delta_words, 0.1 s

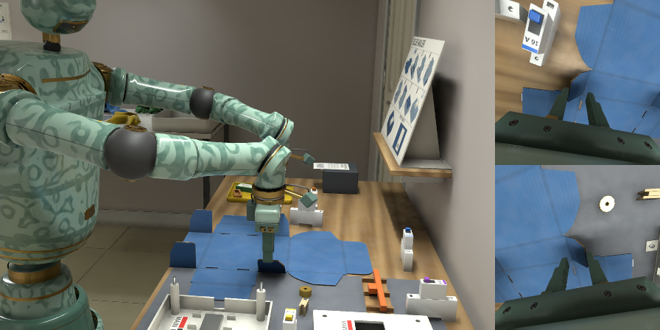R 48 472 1087, 1 99 10, -11 10 -99, 34. L 75 471 1346, 0 99 -10, -10 -10 -99, 33. Base. Camera 533, 0 25 97, 100 -1 0

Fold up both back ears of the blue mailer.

R right 2 up 5 away 22 tipaway 4 close 14 L left 3 up 5 near 22 tipnear 4 close 13 B500500500
